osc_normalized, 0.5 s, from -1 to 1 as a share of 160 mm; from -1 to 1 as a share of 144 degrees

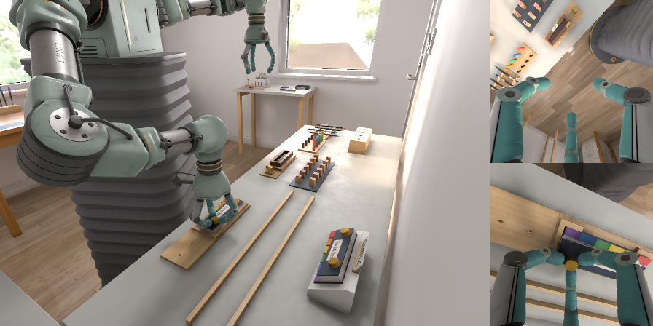R 331 -235 31, 0 0 -100, 55 84 0, 22, tips 0 -20 132, 16 10 132, -16 8 133. L 406 281 354, 0 0 -100, -62 -78 0, 75, tips 0 46 146, 39 -23 146, -39 -23 146. Base. Camera 485 -775 460, -12 90 -43, 99 12 -3

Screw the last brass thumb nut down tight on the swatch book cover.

[0.001, 0.001, -0.004, 0.000, 0.000, 0.414, 0.71, 0.000, 0.000, 0.000, 0.000, 0.000, 0.000, 0.006, -0.005, -0.004, 0.000, 0.000, 0.000, 0.000, 0.000, 0.000, -0.05, 0.000, 0.000, 0.000, 0.000, 0.000, 0.000, 0.000, 0.000, 0.000, 0.000, 0.000, 0.000]
